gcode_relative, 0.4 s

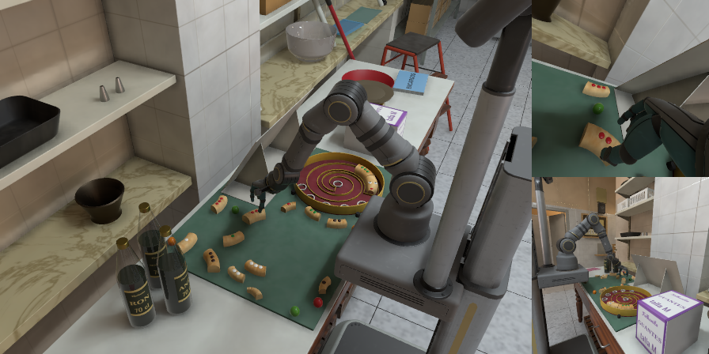R 517 -1 70, 12 16 -98, 81 -58 0, 29, tips 12 11 105, 13 68 106, 5 37 62. Base. Camera -64 965 1045, 39 -69 -61, -87 -49 0

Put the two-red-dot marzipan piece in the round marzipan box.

G91 G1 X1.1 Y-2.0 Z-25.6 A0.0 B0.0 C0.0 S28.8
